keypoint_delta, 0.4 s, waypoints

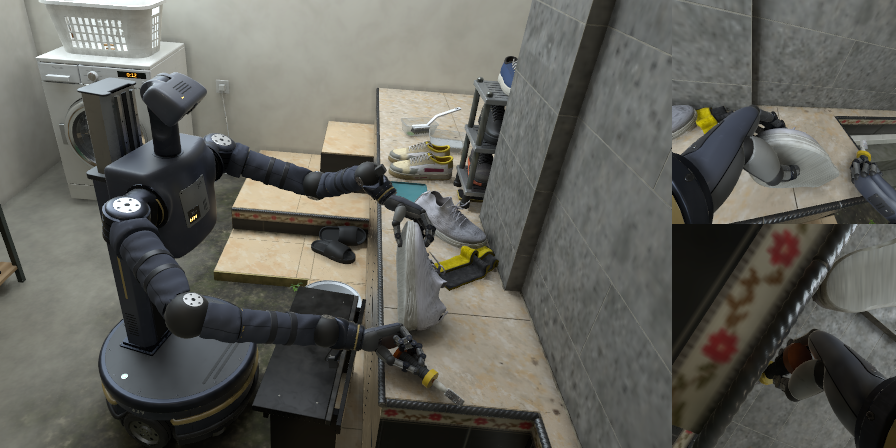R 234 851 785, 70 10 -71, 71 1 71, 10, tips 16 33 123, 25 64 126, 6 52 123, -10 43 56, -22 42 51. L 245 710 1079, 9 67 -74, -100 6 -7, 53, tips 14 -11 124, 22 -77 125, 4 -82 125, -12 -79 121, -27 -77 109. Base. Camera 1564, 3 53 85, 100 -6 0

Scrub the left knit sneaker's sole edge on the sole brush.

R501499502503500504490500489t503533484i494471487m500499499r500500500l501499501 L496570544517452467488454467t503463491i498521496m500511498r500504500l500500500 B500500500
